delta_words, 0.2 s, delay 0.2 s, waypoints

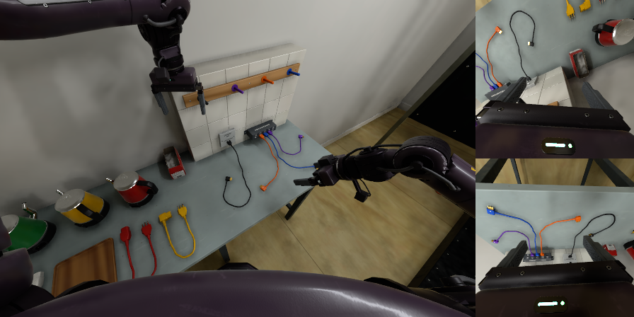R 252 476 317, -37 83 43, -78 -2 -62, 110. L -172 297 440, 0 100 0, -100 0 -1, 110. Camera 634, 0 78 63, 100 0 0

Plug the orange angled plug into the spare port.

R left 28 down 10 near 2 tipaway 3 ccw 4 tipleft 1 L right 0 tipaway 0
